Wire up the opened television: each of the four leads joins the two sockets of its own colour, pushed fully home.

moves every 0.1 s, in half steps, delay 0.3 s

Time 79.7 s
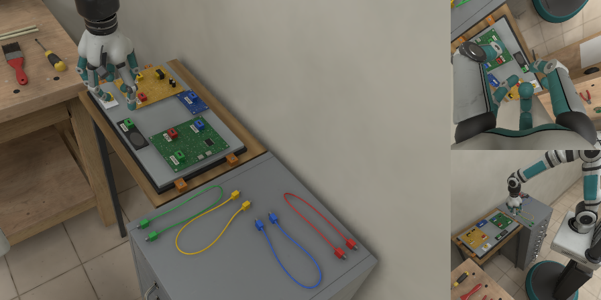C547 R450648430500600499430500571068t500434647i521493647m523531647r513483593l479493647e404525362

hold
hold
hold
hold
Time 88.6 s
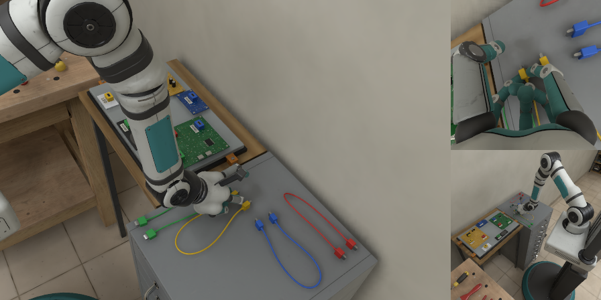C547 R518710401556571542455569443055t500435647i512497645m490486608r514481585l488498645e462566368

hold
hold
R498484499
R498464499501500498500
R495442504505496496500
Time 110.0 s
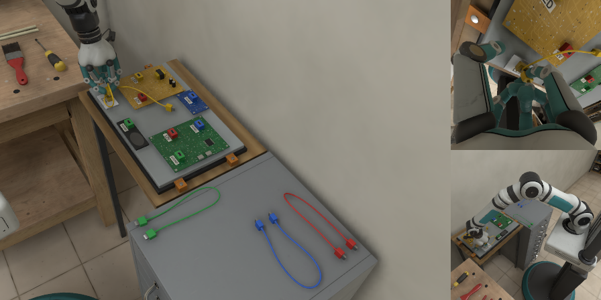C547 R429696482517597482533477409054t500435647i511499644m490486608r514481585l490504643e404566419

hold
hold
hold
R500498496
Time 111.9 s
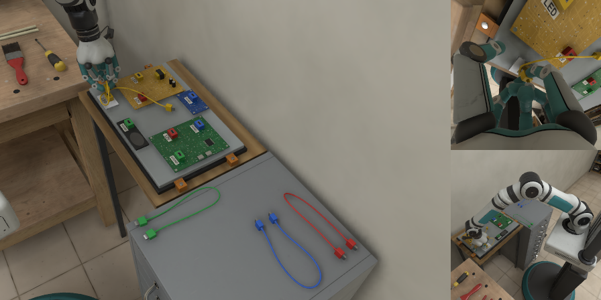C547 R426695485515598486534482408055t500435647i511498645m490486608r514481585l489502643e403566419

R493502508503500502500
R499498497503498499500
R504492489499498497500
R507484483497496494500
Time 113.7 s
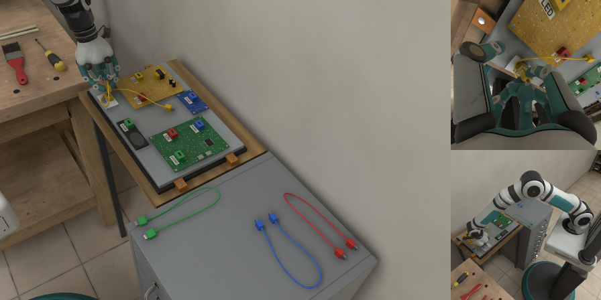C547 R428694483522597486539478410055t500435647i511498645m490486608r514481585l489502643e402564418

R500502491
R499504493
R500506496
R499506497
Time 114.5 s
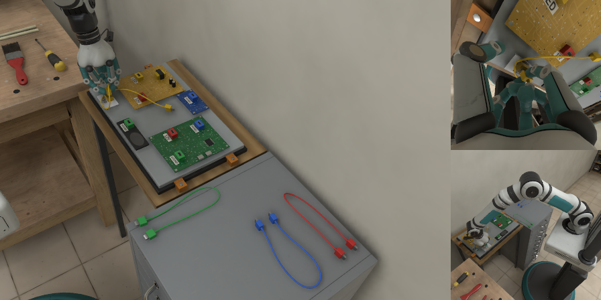C547 R429696482519597483537478410055t500435647i511498645m490486608r514481585l490502643e403565419

hold
hold
hold
hold
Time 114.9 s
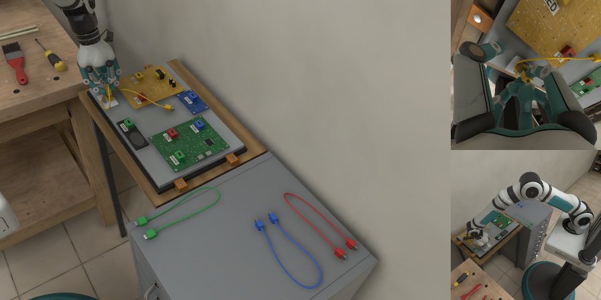C547 R429697482519597483537478410055t500435647i511498645m490486608r514481585l490502643e403566419

hold
R500504496508500507500
R500504496516498512500
R501504494522498515500
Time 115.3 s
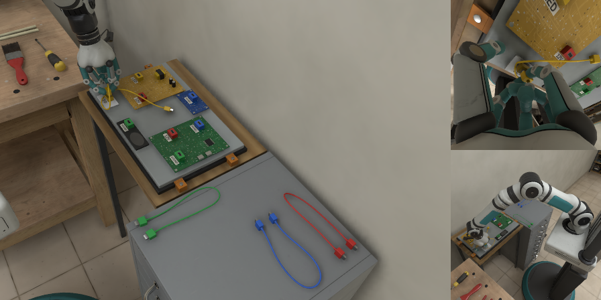C547 R429697482519597483537478410055t500435647i511498645m490486608r514481585l490502643e403566419

R500506496522498517500
R499506497521498516500
R497506498518498513500
R498506499512500507500
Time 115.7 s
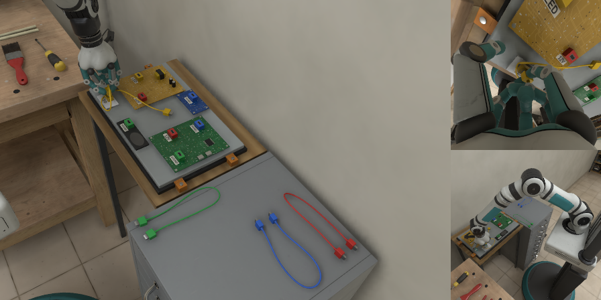C547 R428697482510599495539492408055t500435647i512499645m490486608r514481585l490503643e406561415

R498504499505500503500
hold
hold
hold
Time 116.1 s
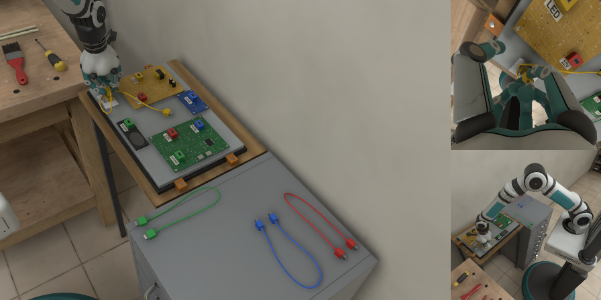C547 R428697482503600506539504408055t500435647i511498645m490486608r514481584l490503642e408558413

Rm501503509
hold
Rm501503509
Rm502502508
Rm502502508
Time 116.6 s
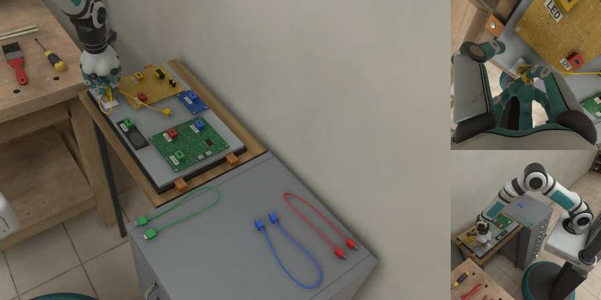C547 R428697482503600506540504408054t500435647i512499645m490486612r514481586l490504642e408558413

Rt500499500m502502507
hold
hold
hold
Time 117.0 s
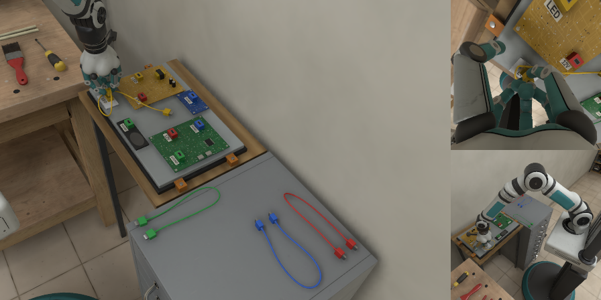C547 R428697482503600506540504408052t500435647i512499645m491488619r513482591l490504642e408558413

hold
R496506500
R496510500
R496514500
R498516499
R498518499
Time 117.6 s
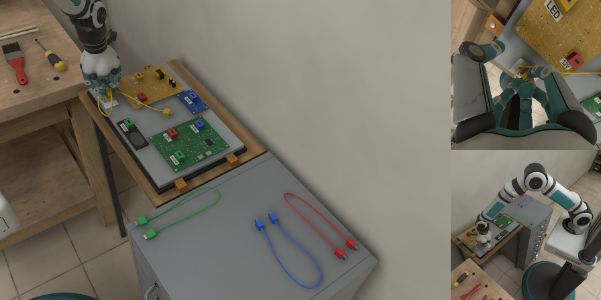C547 R428697482503600506540504408053t500434647i512500645m491487621r513482591l490504642e408559413

R497520498
R498522496
R498524496
R499520497m503505509
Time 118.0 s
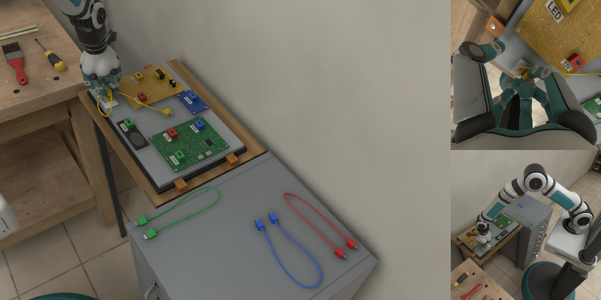C547 R428698483503600506540504408053t500434647i512500644m491487620r513482591l490505642e408559414

R499520497m505506510
Rm506508512
Rm509512515
Rm510512515
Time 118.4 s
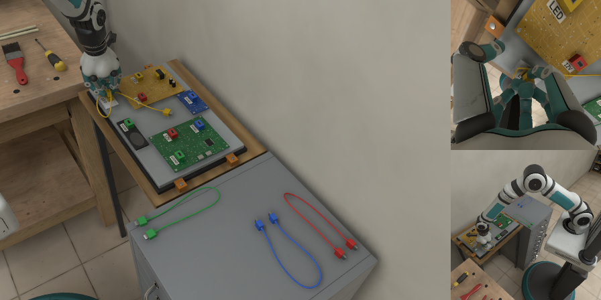C547 R428699483503600506540504408053t500434647i512501644m490487621r513482591l490505642e408560414

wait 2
R499506497
R501492498500500500500
R501492498m503504504
Rm504506506
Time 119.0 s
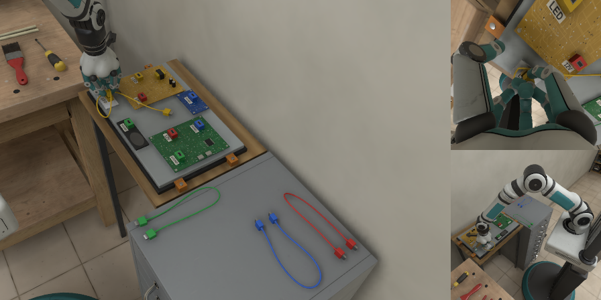C547 R428699483504600506540504408052t500434647i512501645m491488624r513482592l490505642e408560414

Rm504507506
Rm503504505
Rm502503504
hold
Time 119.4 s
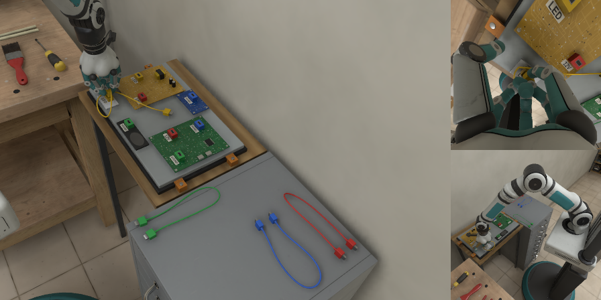C547 R428698483504600506540504408051t500434647i513500645m492488625r513483593l491505642e408559413

Ri501498499m498498493l495497500
Ri509497500m496495489l491497501
Rm496495489l491497500
Ri509498500m497496489l491498500
Ri506497501m497496489l491494502
Ri502497502m497497490l495493504
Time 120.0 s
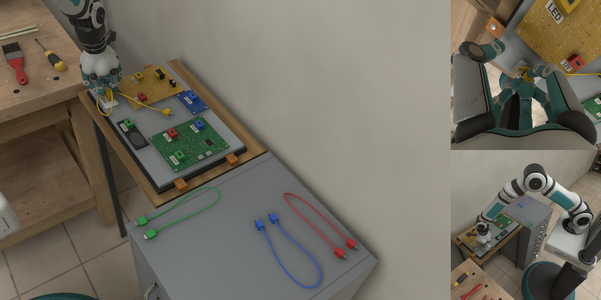C547 R428698483504600506540504408054t500434647i518498645m490486618r513482591l484502642e408559413

Ri499497502m497497490l499494504
Ri498498501m497497489l501496502
hold
Ri499499500m497498489l501499500
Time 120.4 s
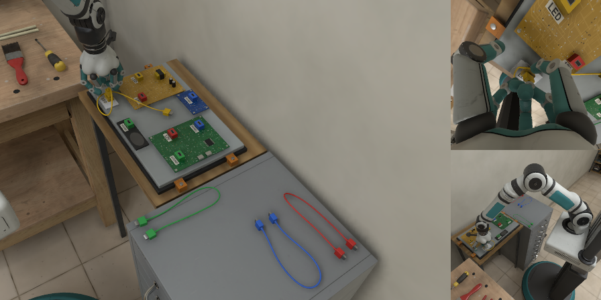C547 R428698483504600506540504408055t500434647i523495647m490485614r513482589l477495646e408559413

Rm496498489
Rm496498489
Rm496498489
R502494497m497497489
R502478497m497497489
R505460496m497497489
R507446495501496498500m497498489
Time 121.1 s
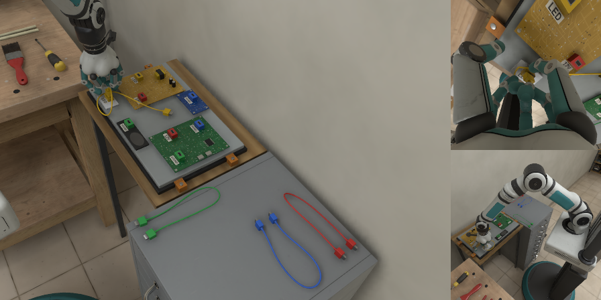C547 R428698483504600506540504408055t500434647i521493647m490485610r514481586l478493646e408559413

R511442493499488497500m497498488
R513446494497464494500
R515456495495442488500
R513466494494430487500m497497488
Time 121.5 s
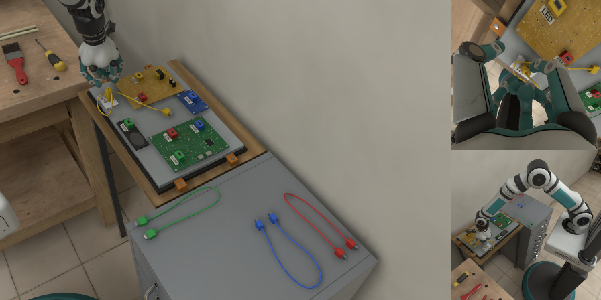C547 R430687482504600506543504410055t500434647i521493647m491485609r514481586l478493646e407552409

R513470494491428488500
R517472494489428487500
R520476493487426486500
R521480491485426487500
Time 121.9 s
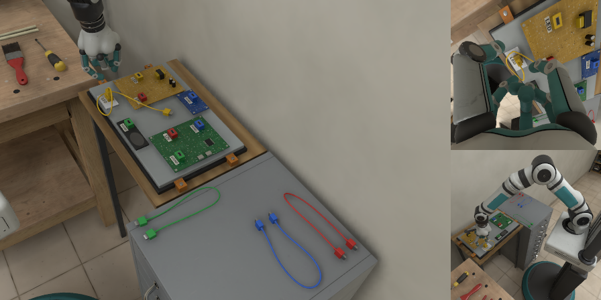C547 R433679481510599505581495441055t500434647i521493647m491485608r514481585l478493646e406548405

R521484491483428486500
R523488492482428487500
R524490491479428488500
R524494491476428489500
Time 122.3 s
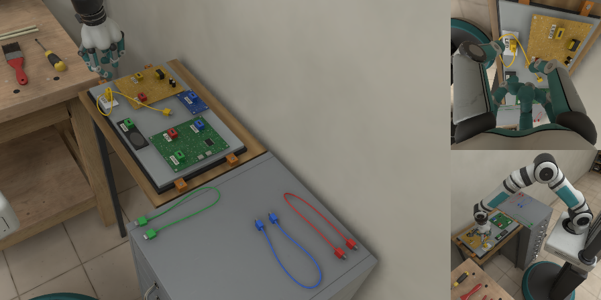C547 R438675480519598502598481494055t500434647i521493647m491485608r514481585l478493646e405547404

R523498492476430489500
R523502492474430490500
R522506490471430490500
R521510491470432492500
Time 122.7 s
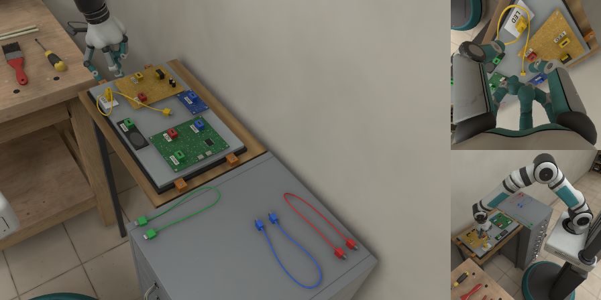C547 R443674479527596498585477548055t500434647i521493647m491485608r514481585l478493646e406548405

R520510493470432492500
R520510493467432493500
R518514492466432495500
R517516491464434495500
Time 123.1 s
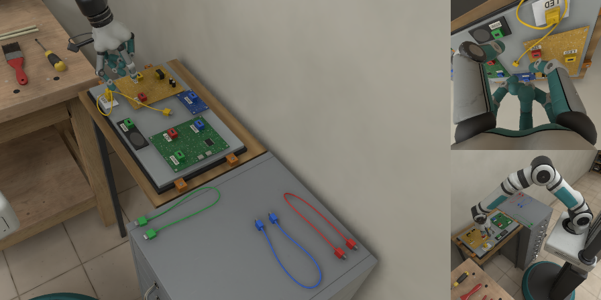C547 R448676478535593493547489588055t500434647i521493647m491485608r514481585l478493646e406551407

R517516491464434495500
R516518493463434497500
R516520493461436496500
R516522493458438497500
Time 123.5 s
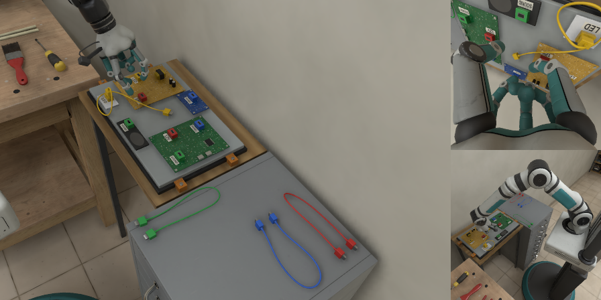C547 R452680476544589488498514599055t500434647i521493647m491485608r514481585l478493646e406555411

R516522493457438499500
R516524493457438499500
R514526492457440499500
R513526494459446500500
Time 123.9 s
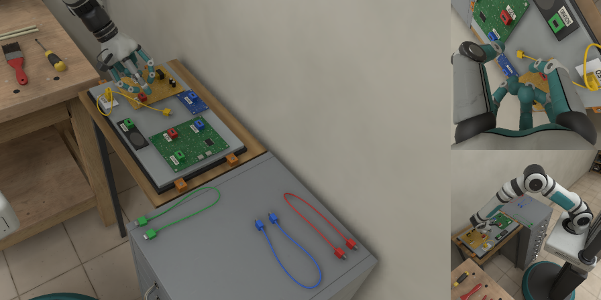C547 R456685475552584484454543578055t500434647i521493647m491485608r514481585l478493646e406560415

R513526494462452499500
R514526492472468500500
R513522494486484501500
R507510495496494500500
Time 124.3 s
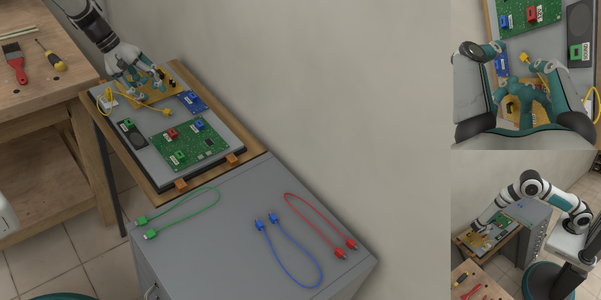C547 R459691474559578481430562536055t500434647i521493647m491485608r514481585l478493646e406566419

hold
R499498497
hold
hold
